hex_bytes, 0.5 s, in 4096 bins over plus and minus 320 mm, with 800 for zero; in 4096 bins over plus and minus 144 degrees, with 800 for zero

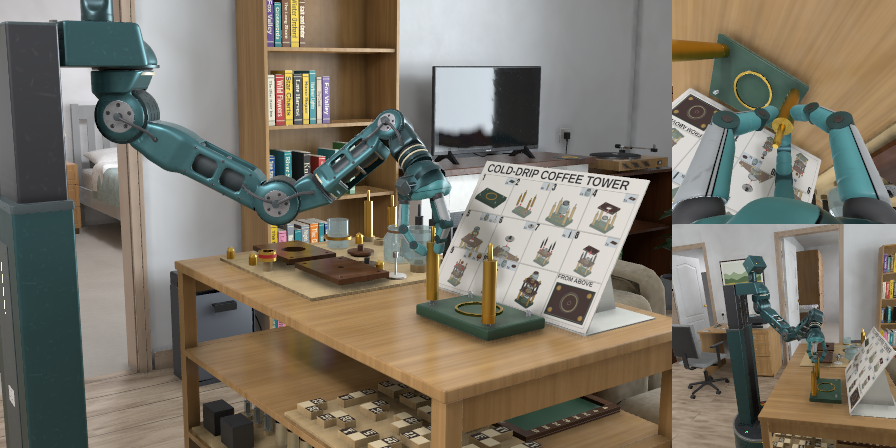R 179 317 1519, 15 98 -14, -49 19 85, 18, tips 0 -16 151, 15 9 151, -15 9 151. Base. Camera 1273, 0 18 98, 100 1 0

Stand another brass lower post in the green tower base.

80180682F800800800ECD80078C83A8B485387374A84D873800800800
